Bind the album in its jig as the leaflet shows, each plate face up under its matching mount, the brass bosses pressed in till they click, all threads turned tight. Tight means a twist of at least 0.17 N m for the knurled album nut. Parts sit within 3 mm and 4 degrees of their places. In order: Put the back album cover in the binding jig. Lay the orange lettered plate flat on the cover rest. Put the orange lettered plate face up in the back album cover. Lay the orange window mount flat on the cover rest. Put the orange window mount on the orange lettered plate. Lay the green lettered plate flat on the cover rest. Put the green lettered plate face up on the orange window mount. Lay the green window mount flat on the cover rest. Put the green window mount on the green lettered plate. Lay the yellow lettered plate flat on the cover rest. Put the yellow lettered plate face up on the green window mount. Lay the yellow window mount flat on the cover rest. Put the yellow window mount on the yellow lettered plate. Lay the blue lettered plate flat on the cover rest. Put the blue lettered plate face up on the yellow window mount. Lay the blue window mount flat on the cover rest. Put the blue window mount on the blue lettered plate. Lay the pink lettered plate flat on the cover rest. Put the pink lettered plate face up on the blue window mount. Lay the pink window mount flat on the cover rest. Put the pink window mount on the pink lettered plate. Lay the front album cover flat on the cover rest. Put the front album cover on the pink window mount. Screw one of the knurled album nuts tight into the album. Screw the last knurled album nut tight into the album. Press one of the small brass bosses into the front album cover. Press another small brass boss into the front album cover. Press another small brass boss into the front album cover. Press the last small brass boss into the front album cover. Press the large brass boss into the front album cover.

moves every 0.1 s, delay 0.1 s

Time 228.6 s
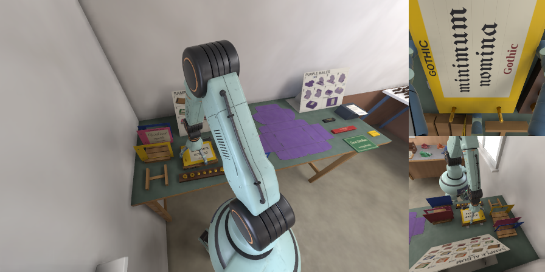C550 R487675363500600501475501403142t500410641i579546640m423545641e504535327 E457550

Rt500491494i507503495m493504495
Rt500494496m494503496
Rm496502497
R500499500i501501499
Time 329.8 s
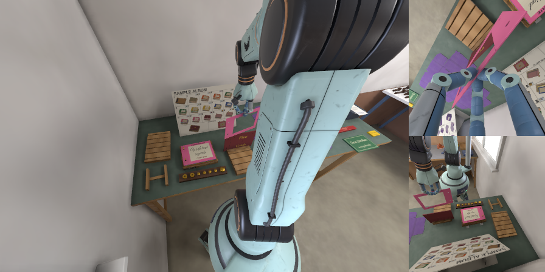C550 R539601373518598497448512585000t500492647i505505646m494504645e530511294 E457550

R443493501495468498500
R443497498494467501500
R443500495494466505500
R444503492495465509500
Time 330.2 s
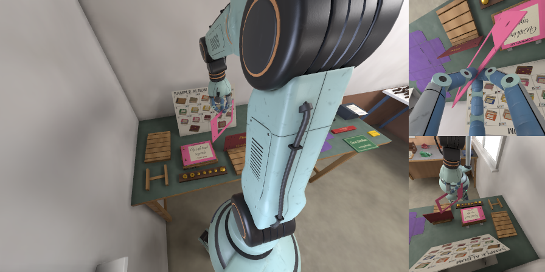C550 R517599372521598498417518553000t500492647i505505646m494504645e527511294 E457550

R446507488497464510500
R446511484499462510500
R447514481502462507500
R449517478506462502500
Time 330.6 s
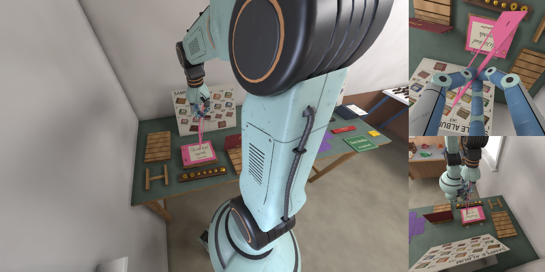C550 R493602366508600503400508500000t500492647i505505646m494504645e524511292 E457550

R451519475509461496500
R452522472512461491500
R455524470514463489500
R458526469514463488500
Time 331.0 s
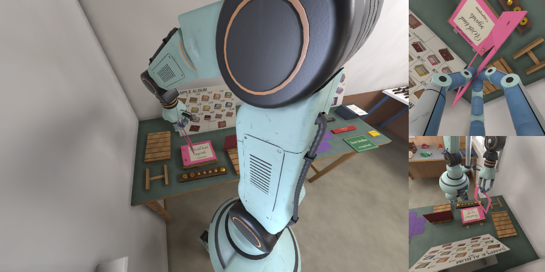C550 R472611355511597524418522447000t500492647i505505646m494504645e521510287 E457550

R461528467515464489500
R463531466515465491500
R466533465516466493500
R470534465517467494500
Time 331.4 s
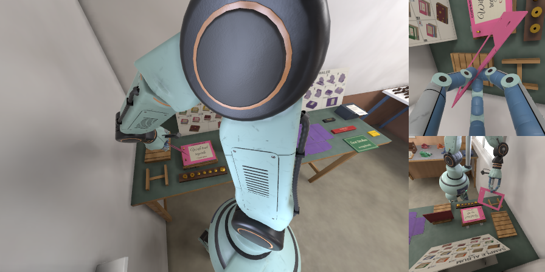C550 R453625339503584554467552421000t500492647i505505646m494504645e510513285 E457550

R472536464518468495500
R473538463520469495500
R474539465521471495500
R478539470520476496500
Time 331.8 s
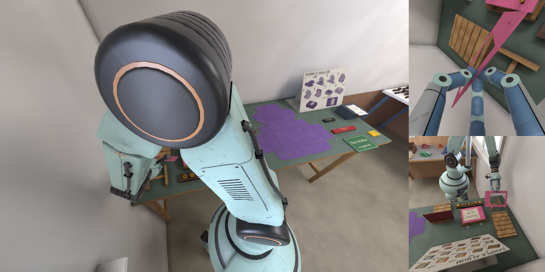C550 R441641324480565573508575435000t500492647i505505646m494504645e489521280 E457550

R485536479515484497500t500513493
R492530489508492499500
R498521497503497500500
hold
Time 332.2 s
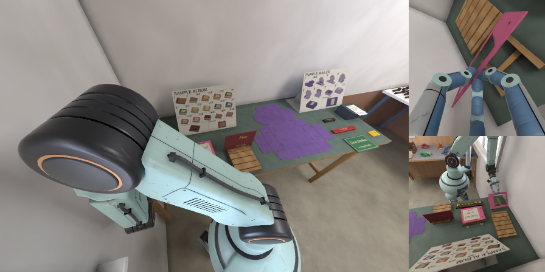C550 R436653317470555578520584449000t500492647i505505646m494504645e474533275 E457550

R501502501
hold
hold
R502505496t500511494i489492492m511493493
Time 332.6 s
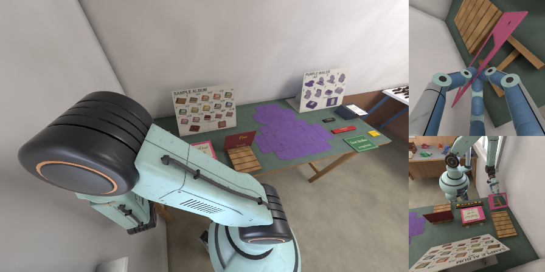C550 R436654317469555578520584449000t500492647i505505646m494504645e471535275 E457550

R504511492t500509495i490493493m509494494
R504515490501499500500t500508496i492494495m508495495
R504517490i493494495m507495495
R503517491t500507497m506495496
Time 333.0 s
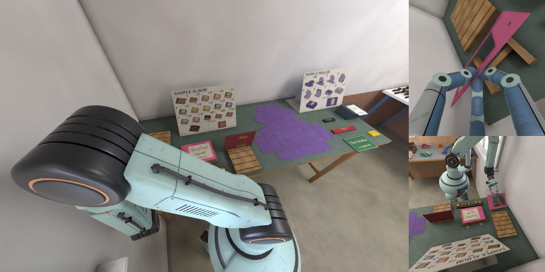C550 R437659314469554578520584450000t500491647i505505646m494505646e467539273 E457550

R503517492i494494496m506496496
R503517493t500506497
R502518495m506496497
R502519496i494494496
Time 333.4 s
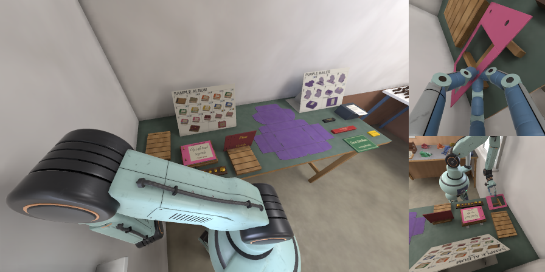C550 R439667311469554578520584450001t500491647i506505646m493505646e462546269 E457550

R502518496m505495497
R501517497t500507497i495494496
R501515498m505495496
R501509499i495494496
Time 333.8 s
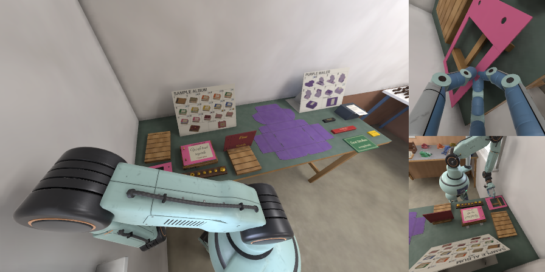C550 R439675309469554578520584450002t500491647i506507647m493507646e455556267 E457550

hold
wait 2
Rt500505497i496494496m504495496
Rt500498498i502498498m498498498
Rt500491500i509501500m492501500
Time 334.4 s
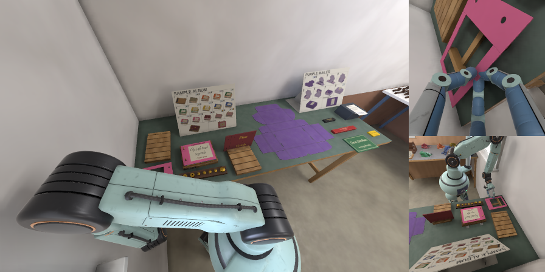C550 R439676309469554578520584450003t500491646i506507646m493507646e455556267 E457550

Rt500490501i511503501m490503501
Rt500491501i511503501m491503501
Ri505502500m495502501
Rt500499500m498501500
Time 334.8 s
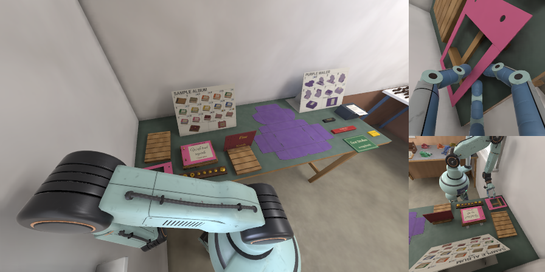C550 R439676309469554578520584450024t500480647i517510647m483510646e455556267 E457550

hold
R501501497
R503503490
R505499486
R506490485
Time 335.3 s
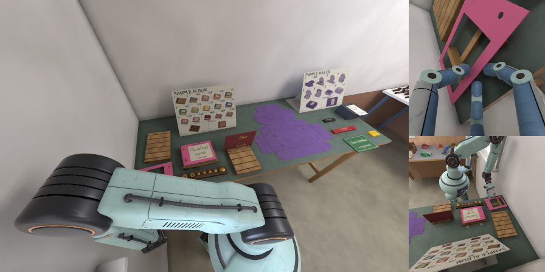C550 R440677307469554578520584450024t500480647i517510646m483510646e455557265 E457550

R505483487
R503481492
R501485497
hold
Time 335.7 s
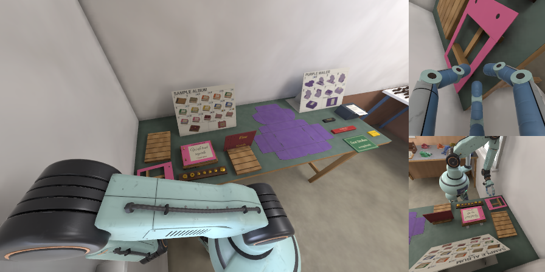C550 R442670302469554578520584450024t500480647i517510646m483510646e459550260 E457550

hold
hold
hold
R500495503494506507500t500488500i510506500m490506500
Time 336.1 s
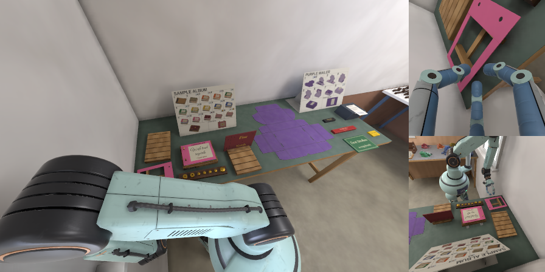C550 R442669302469554578520584450024t500480647i517510646m483510646e460549260 E457550

R499489506488513514500t500476500i520512500m480512500
R499483509483520521500t500466500i529517500m471517500
R499479511479525526500t500463500i533519500m467519500
R498477512477529528500t500463500i535520500m466520500
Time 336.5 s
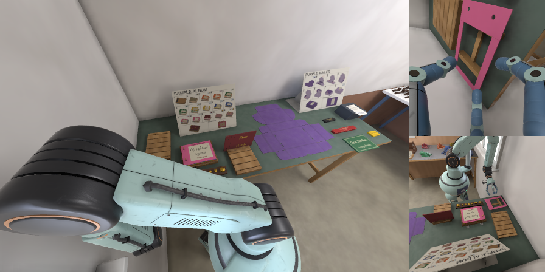C550 R442662305472564571480569430089t500446648i545526647m455526647e469537268 E457550

R498477512477532528500t500463494i534520494m466520494
R498477512477533526500t500463484i534520485m466519485
R498478512478534524500t500474485i524514485m476513485
R498480512479536522500t500488491
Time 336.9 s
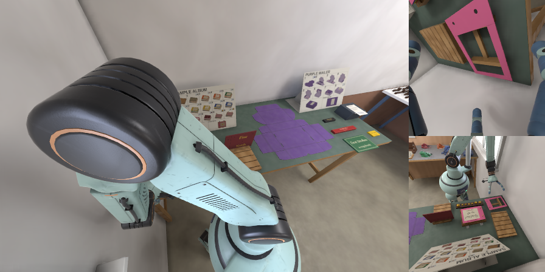C550 R441653310477577559425524439142t500400635i585549637m415549637e486523277 E457550

R498483512479537520500t500496496
R498488512480538519500
R498494512481538517500m499501499
R498501512482539515500
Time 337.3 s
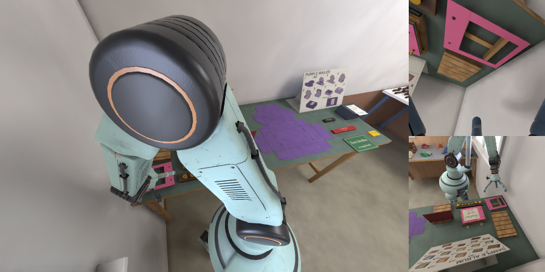C550 R440648315483588544401486491142t500396631i590552632m411551633e495518283 E457550

R499507512482541514500
R499513512483542512500
R498517512484542510500
R498520512484543508500
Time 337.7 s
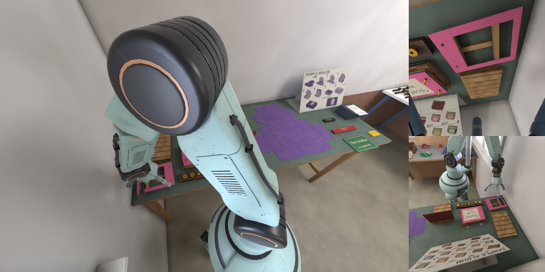C550 R440652319489595530417474549142t500396631i590552632m411552633e494520287 E457550

R499521512485544506500
R499521511486544505500
R498521511487544503500
R498522511487545501500
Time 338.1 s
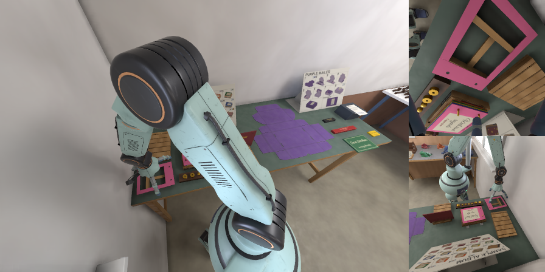C550 R439662324496599511478488597142t500396631i590552632m411552633e486528298 E457550

R498524510489541499500
R499525507493526499500
R500523503497511500500
R501514500499503500500
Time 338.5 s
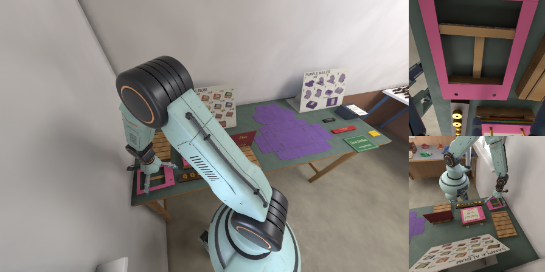C550 R438673327500600500520500598142t500396631i590552632m411552633e479537306 E457550

hold
R500500500
hold
R500501500t500505505i494497504m506497504
R499505499t500511509i489494508m511494508
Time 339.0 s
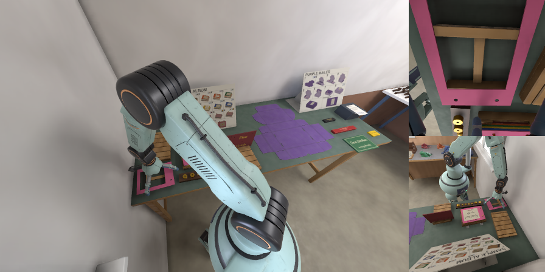C550 R439674327500600500521500598142t500396631i590552632m411552633e479538306 E457550

R499509499t500512509i489494508m511494508
R499509499t500513508i490494508m510494508
R500507499t500511507i490494507m509495507
R500504500t500500499i499499501m500500501
